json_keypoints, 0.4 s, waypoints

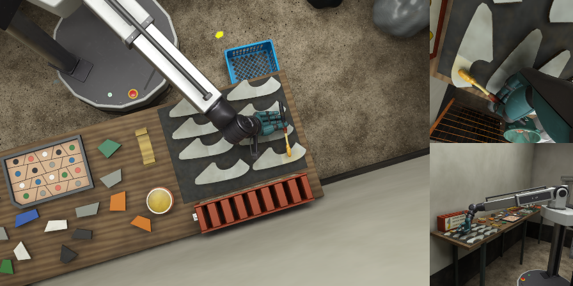R 843 -106 850, 76 59 -28, -32 -5 -95, 6, tips 14 36 122, 21 57 122, 4 56 123, -13 54 119, -28 55 107. Base. Camera 728 -356 2144, -4 8 -100, 90 44 0
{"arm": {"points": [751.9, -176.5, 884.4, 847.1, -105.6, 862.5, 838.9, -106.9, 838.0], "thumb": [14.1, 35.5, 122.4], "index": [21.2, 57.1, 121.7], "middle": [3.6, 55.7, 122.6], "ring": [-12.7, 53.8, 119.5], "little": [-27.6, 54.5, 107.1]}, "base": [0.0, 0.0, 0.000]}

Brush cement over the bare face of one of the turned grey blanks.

{"arm": {"points": [772.2, -188.8, 883.8, 866.2, -117.8, 859.1, 859.9, -118.8, 840.1], "thumb": [15.1, 53.6, 115.4], "index": [20.7, 50.3, 120.1], "middle": [4.0, 52.4, 120.8], "ring": [-11.9, 50.3, 118.4], "little": [-27.5, 54.9, 107.5]}, "base": [-0.1, 0.0, 0.000]}
